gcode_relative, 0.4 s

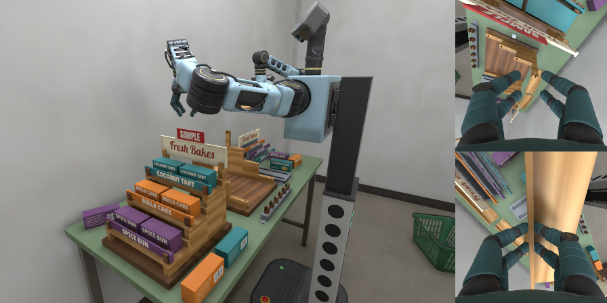R 375 -235 411, -3 -1 -100, -84 55 2, 1, tips 19 -9 129, 19 8 130, -19 9 129, -19 -9 129. L 444 281 407, 9 -23 -97, 93 37 0, 30, tips 19 23 131, 19 -23 131, -19 -23 131, -19 23 131. Base. Camera -166 949 532, 51 -80 -31, -84 -54 0

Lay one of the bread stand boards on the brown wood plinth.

T1 G91 G1 X-11.5 Y37.4 Z-40.6 A0.2 B0.2 C3.6 S0.0
T2 G91 G1 X-0.5 Y-0.5 Z0.3 A0.0 B0.0 C0.0 S30.1
